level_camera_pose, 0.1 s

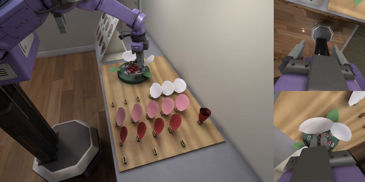R 15 459 672, 10 100 -2, -25 0 -97, 13. L -360 299 749, 0 100 0, 30 0 -95, 94. Base. Camera 557, -1 71 71, 100 1 0
R504615418510600498475500403013 L410575437500600500530500405094 B500500500

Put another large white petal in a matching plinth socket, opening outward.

R504616418510599497475500403010
